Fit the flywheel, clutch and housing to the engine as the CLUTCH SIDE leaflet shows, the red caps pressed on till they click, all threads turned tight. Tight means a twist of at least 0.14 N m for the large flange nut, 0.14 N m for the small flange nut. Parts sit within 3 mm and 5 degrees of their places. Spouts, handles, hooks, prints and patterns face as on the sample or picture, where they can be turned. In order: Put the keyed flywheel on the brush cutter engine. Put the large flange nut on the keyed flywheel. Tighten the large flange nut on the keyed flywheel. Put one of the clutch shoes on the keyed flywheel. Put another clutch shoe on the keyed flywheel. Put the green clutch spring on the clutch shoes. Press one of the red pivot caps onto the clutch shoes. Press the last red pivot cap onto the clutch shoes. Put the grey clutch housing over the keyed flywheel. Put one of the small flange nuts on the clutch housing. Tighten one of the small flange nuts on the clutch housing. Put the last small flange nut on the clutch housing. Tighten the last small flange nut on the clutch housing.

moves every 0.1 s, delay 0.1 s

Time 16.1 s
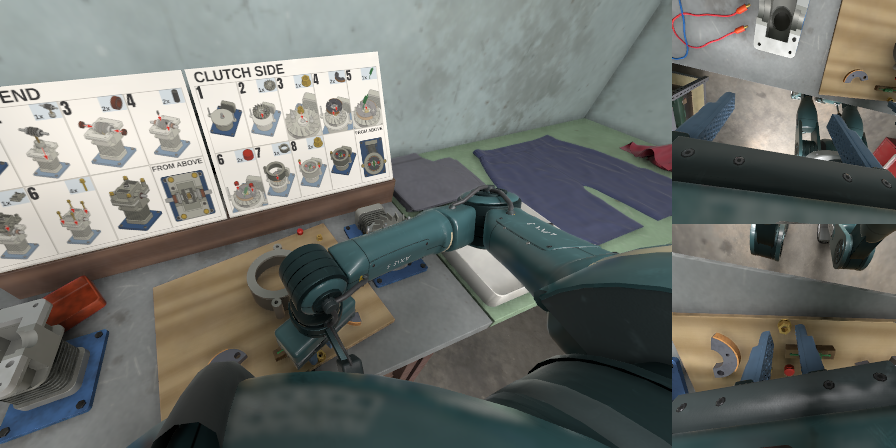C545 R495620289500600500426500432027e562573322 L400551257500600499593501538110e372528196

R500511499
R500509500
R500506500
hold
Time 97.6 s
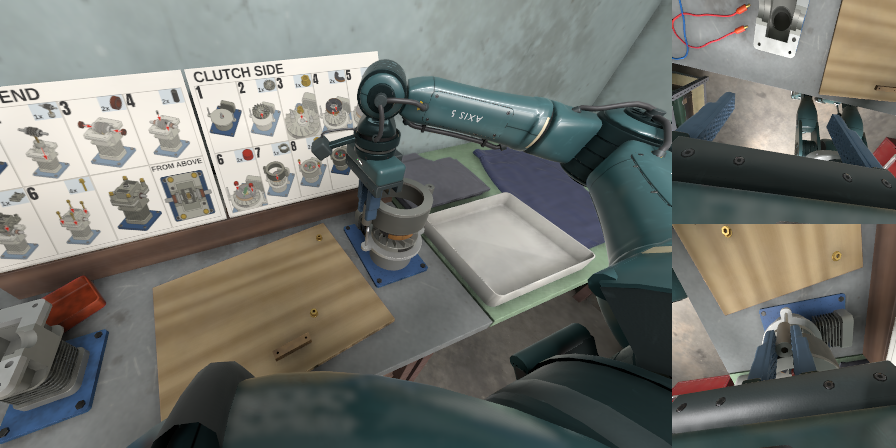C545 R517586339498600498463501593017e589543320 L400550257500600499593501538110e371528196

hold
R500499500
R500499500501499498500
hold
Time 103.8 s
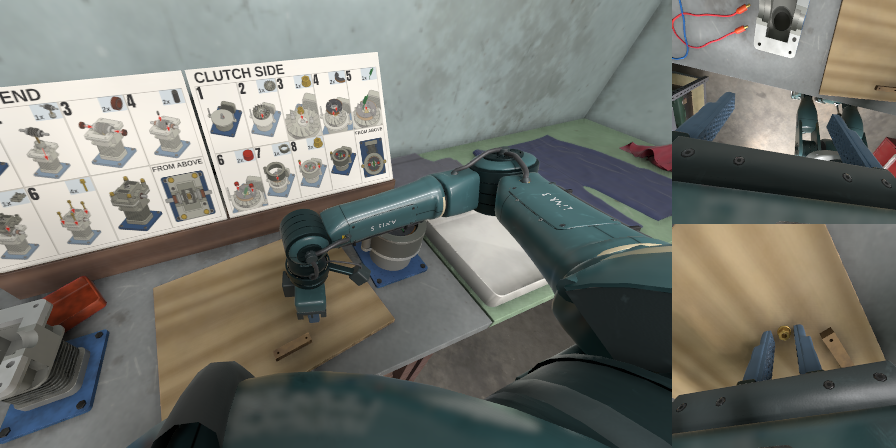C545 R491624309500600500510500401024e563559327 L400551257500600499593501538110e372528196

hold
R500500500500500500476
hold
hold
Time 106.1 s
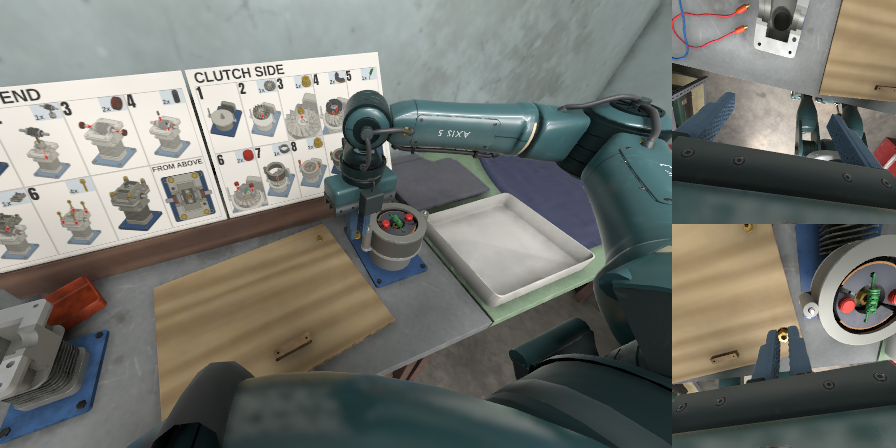C545 R513592334499600499586502551011e587540322 L400551257500600499593501538110e372528196

R512501514501466500500e507500496
R506507507500483499500
R502506502500493499500
hold
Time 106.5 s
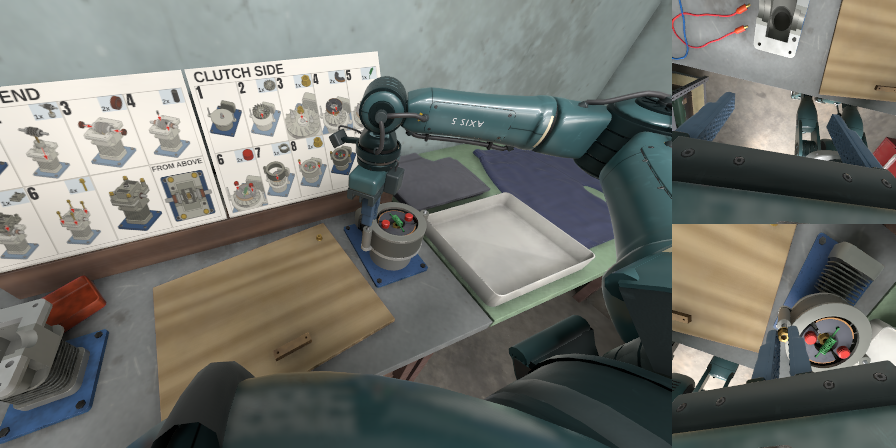C545 R518591341499600499548501588011e591539320 L400551257500600499593501538110e372528196

hold
hold
R499503500500501501500
R499506500
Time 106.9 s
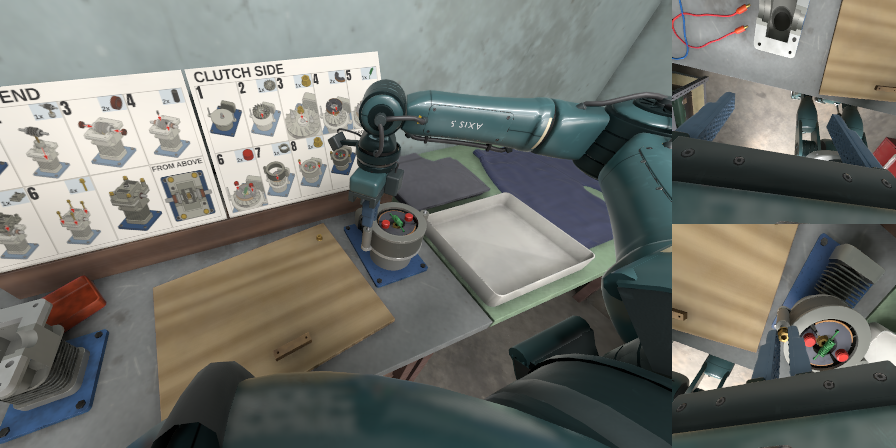C545 R518592341499600500547501588011e591540320 L400551257500600499593501538110e372528196

R500506499
R500505500
R500504500
R500503500
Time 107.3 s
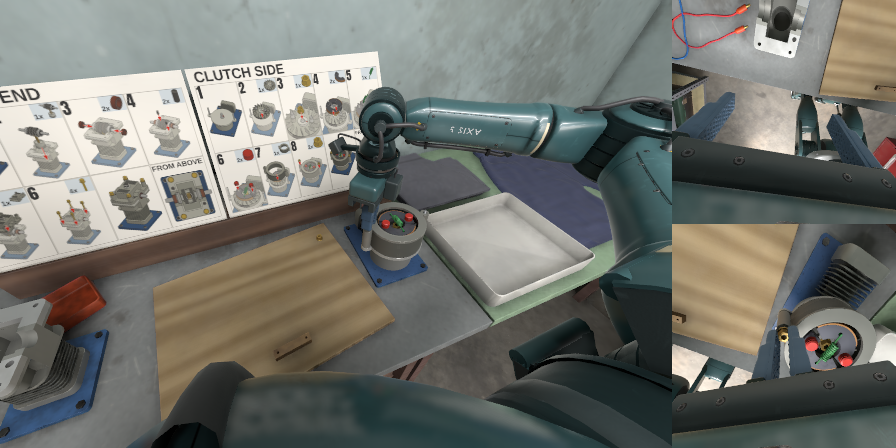C545 R518594341499600499547501588011e591541320 L400551257500600499593501538110e372528196

R499502500
hold
hold
R499502500500525500500
R499502500500550500500
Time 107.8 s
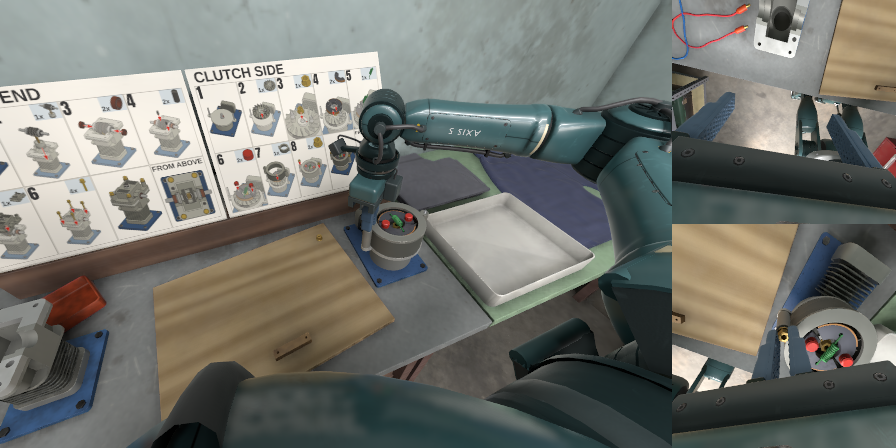C545 R518595341499600500552501586011e591541320 L400551257500600499593501538110e372528196

R499502500500558500500
R499502500500559500500e499498501
R499502500500559500500
R499502500500559500500
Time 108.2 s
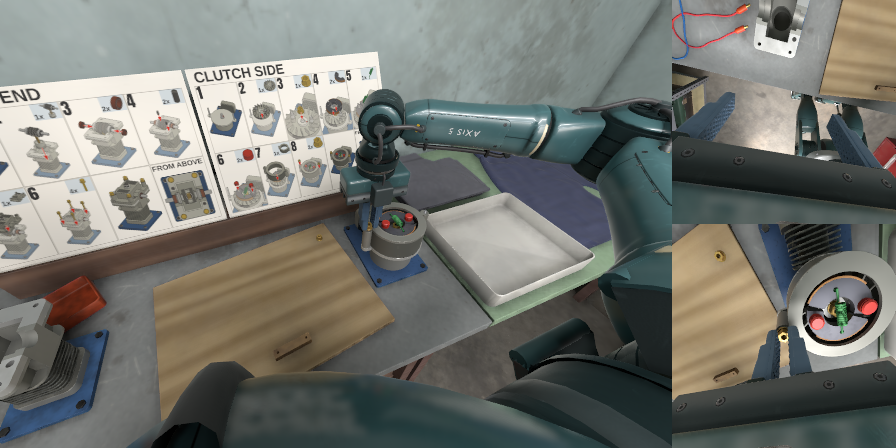C545 R518595341499600500599501515011e591541320 L400551257500600499593501538110e372528196

R499502500500559500500
R499502500500560500500
R499502500500560500500e500498501
R499502500500559500500
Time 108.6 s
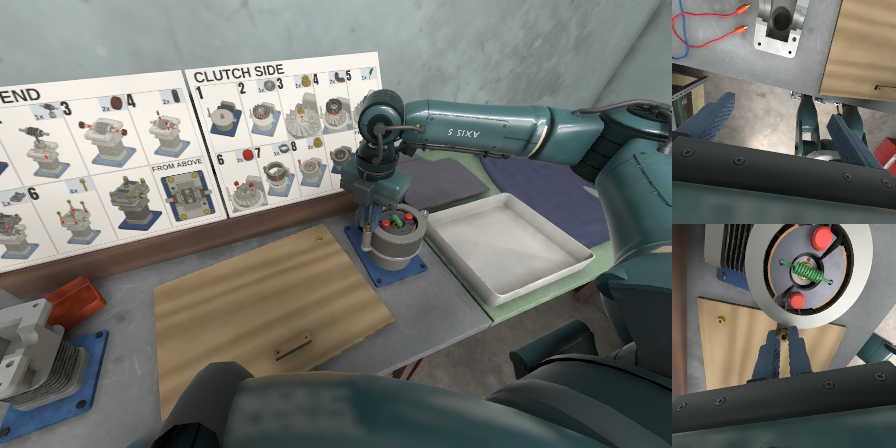C545 R518595341499600500573500432011e591542320 L400551257500600499593501538110e372528196

R499502500500559500500
R499502500500560500500
R499501500500559500500
R499501500500559500500e500498501
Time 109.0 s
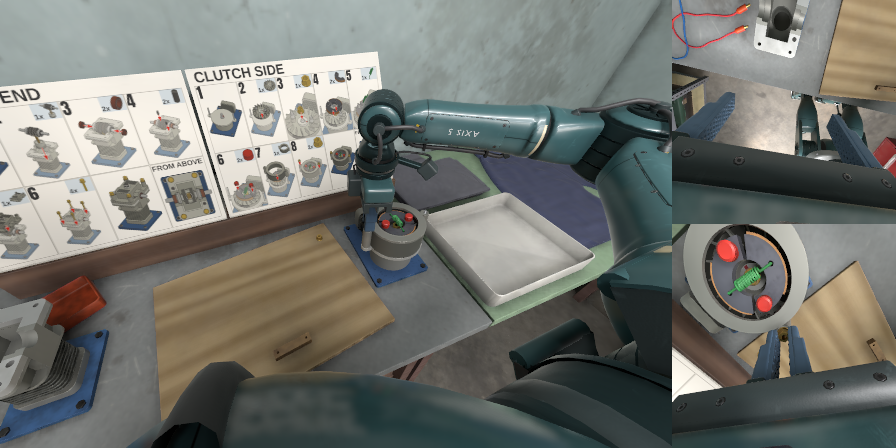C545 R518595341500600500493500400011e591541320 L400551257500600499593501538110e372528196

R499501500500560500500
R499500500500560500500
R499500500500558500500
R499500500500558500500
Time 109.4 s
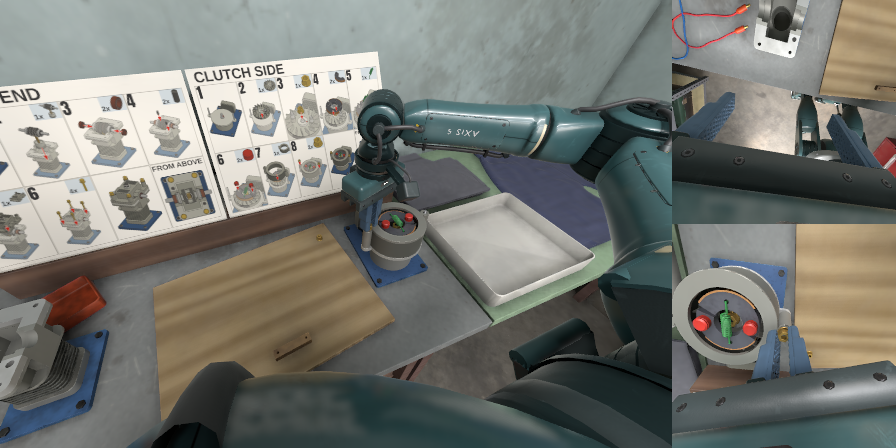C545 R518595340500600500417500444011e590541320 L400551257500600499593501538110e372528196

R500499500500559500500e500498501
R500499500500559500500
R500499500500559500500
R499498500500559500500
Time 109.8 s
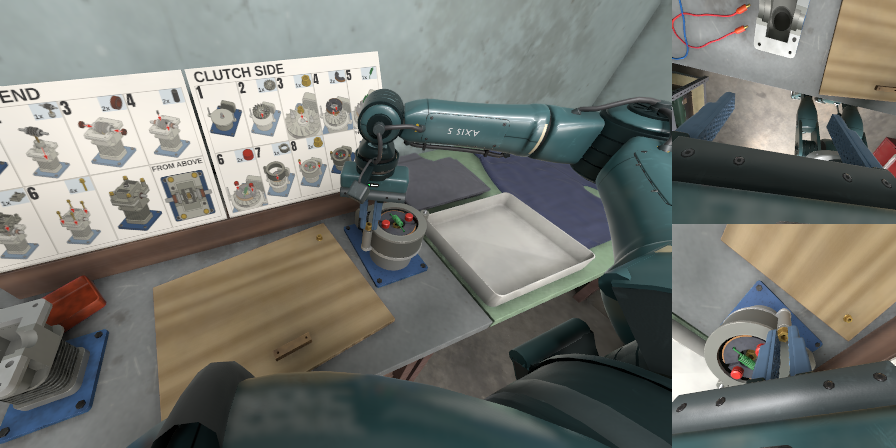C545 R518595340500600499404500529011e591541320 L400551257500600499593501538110e372528196

R499498500500559500500e500497501
R499498500500558500500
R500497500500558500500
R500497500500553500500
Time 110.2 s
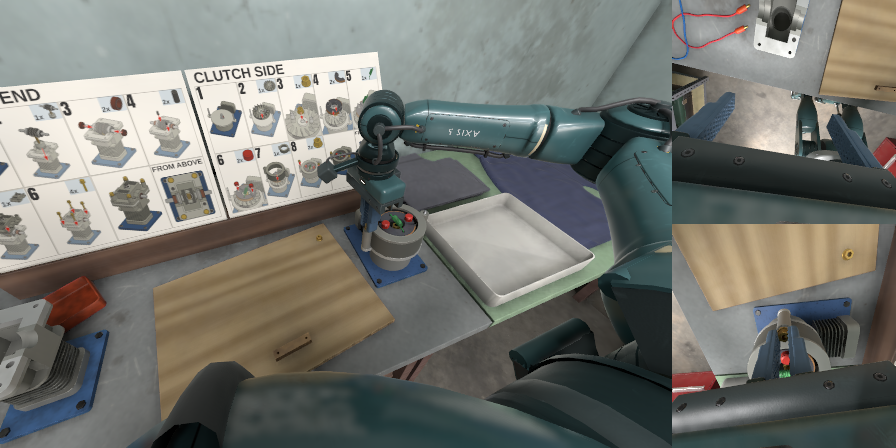C545 R518595340499600499463501593011e591541320 L400551257500600499593501538110e372528196

R499497500500533500500
hold
hold
R499497500500500500500
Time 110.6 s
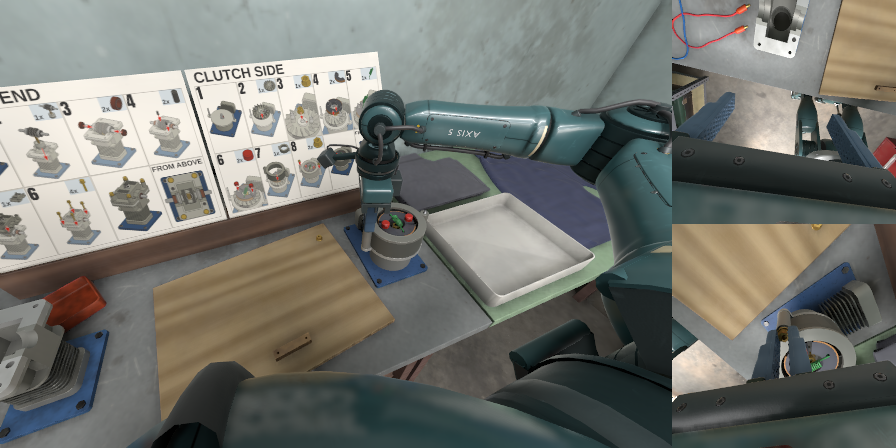C545 R518595340499600499502501600011e591542320 L400551257500600499593501538110e372528196

hold
R500497500500496500513
R500498500500475500500e500497501
R500502500500453500500
R500503500500443500500
